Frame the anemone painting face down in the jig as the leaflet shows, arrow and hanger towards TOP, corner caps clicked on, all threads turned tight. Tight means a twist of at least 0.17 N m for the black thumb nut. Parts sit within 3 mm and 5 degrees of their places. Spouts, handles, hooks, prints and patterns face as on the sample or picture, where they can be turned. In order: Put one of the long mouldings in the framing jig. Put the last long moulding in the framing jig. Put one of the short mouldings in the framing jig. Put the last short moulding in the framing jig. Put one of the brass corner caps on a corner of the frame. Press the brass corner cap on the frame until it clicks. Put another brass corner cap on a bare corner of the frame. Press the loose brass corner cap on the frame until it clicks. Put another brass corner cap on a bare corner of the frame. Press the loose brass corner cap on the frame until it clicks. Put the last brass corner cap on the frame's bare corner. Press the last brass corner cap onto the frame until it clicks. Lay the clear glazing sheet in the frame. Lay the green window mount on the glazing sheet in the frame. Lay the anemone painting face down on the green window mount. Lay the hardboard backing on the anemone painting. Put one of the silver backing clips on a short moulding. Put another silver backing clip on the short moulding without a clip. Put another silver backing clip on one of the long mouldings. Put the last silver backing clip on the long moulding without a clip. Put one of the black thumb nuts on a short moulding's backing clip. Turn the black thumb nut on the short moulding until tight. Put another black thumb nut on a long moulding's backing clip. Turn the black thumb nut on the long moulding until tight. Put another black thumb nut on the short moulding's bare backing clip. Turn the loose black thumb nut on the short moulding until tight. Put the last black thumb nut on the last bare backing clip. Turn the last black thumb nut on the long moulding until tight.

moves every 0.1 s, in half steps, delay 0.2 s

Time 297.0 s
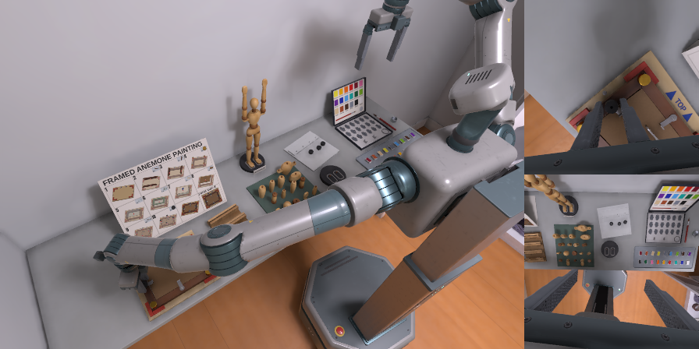C550 R594636491500600500588500547128e676587509 L407773349500600500482500598033e483670334

L504496498500348500500
L502496500500346500500
L502496500500346500500
L502498500500346500500
L504498498500346502500
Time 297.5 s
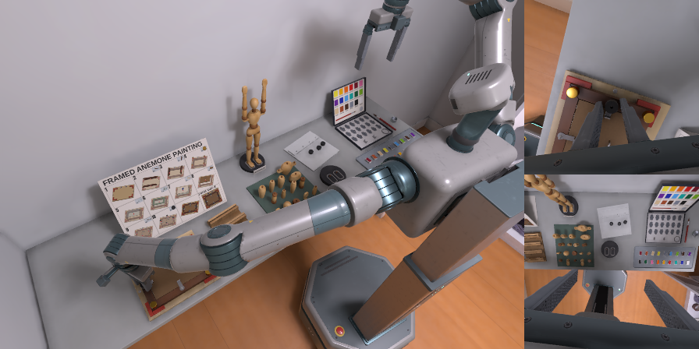C550 R594636491500600500588500547128e676587509 L407773349500600500406500535033e483671334

L504498498500354502500
L504496498500392502500
L502496500500436500500
L502496500
L502498500500492500467
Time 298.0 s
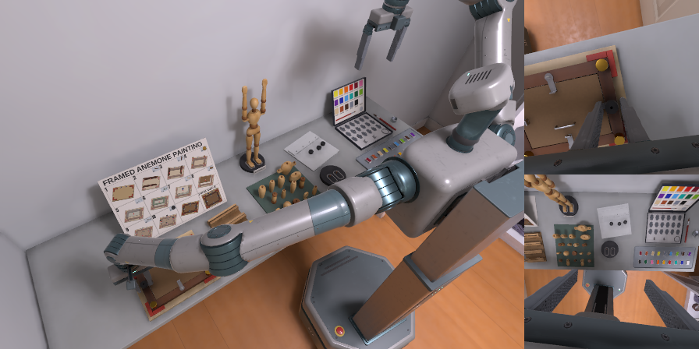C550 R594636491500600500588500547128e676587509 L407773349500600500419500442033e483670333

hold
hold
hold
L504496498500508500500
L504496498500546500500
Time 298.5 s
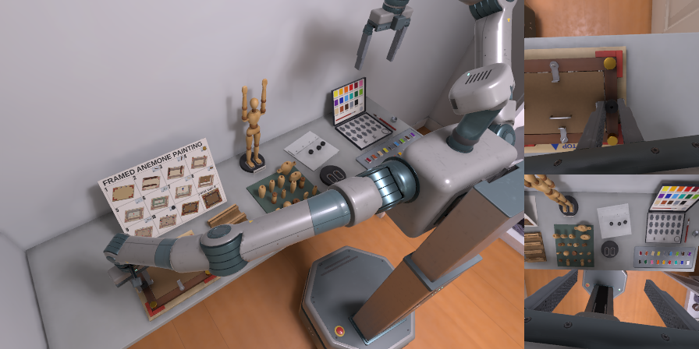C550 R594636491500600500588500547128e676587509 L407773349500600500426500433024e483671334

L502496498500590500500
L502496498500626500500
L502496498500644500500
L502496498500650500500
L502496498500654500500
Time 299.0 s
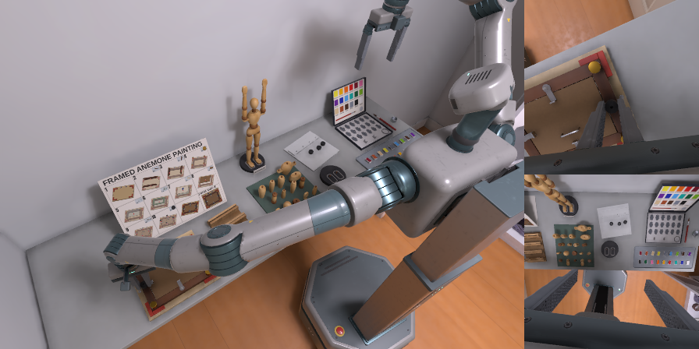C550 R594636491500600500588500547128e676587509 L407773349500600500404500472024e483671334

L502496498500654500500
L502496498500654500500
L502496500500654502500
L502496500500654502500
L502496500500654502500
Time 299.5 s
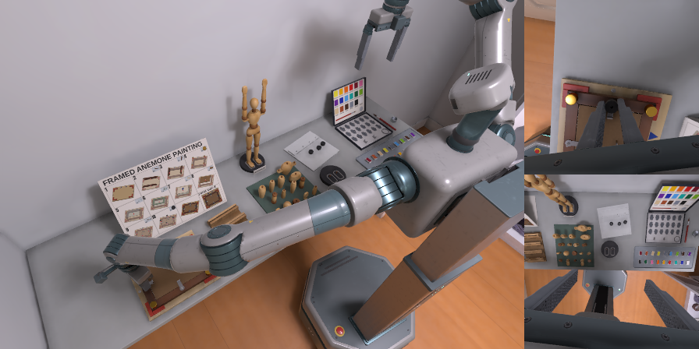C550 R594636491500600500588500547128e676587509 L407773349500600500427500568024e483671334

L502496498500654500500
L502496498500654500500
L502496498500654500500
L502496498500654502500
L502496498500654502500
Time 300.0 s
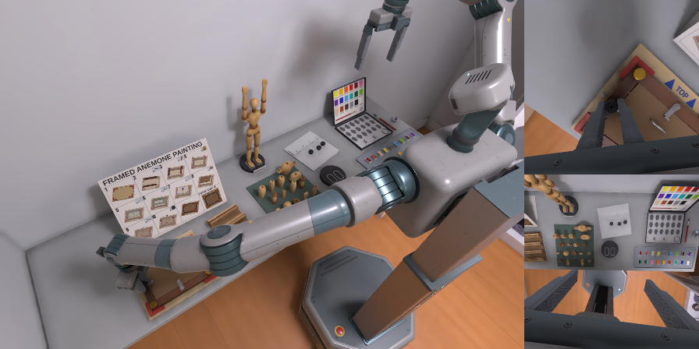C550 R594636491500600500588500547128e676587509 L407773349500600500521499598024e483671334

L502496500500654502500
L502496500500654502500
L502496500500654500500
L502496500500654500500
L504496498500654500500
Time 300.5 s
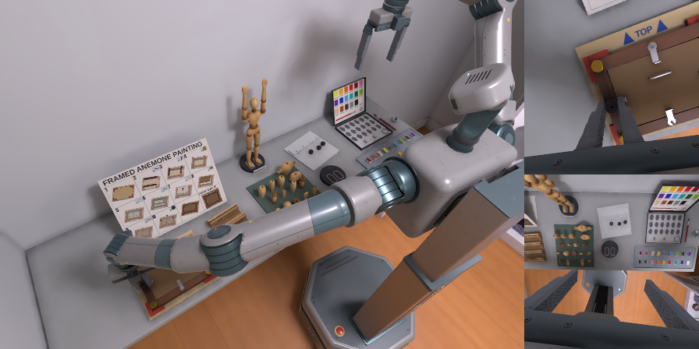C550 R594636491500600500588500547128e676587509 L407773349500600500595500532024e483671334

L504496498500654502500
L504496498500654502500
L504496498500654500500
L502496500500654500500
L502496500500646500500
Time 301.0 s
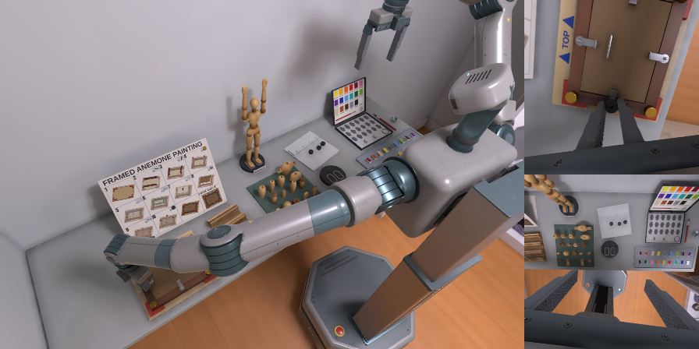C550 R594636491500600500588500547128e676587509 L407773349500600500576500435024e483670334

L502496498500608500500
L504496498
hold
hold
L504496498500504500500
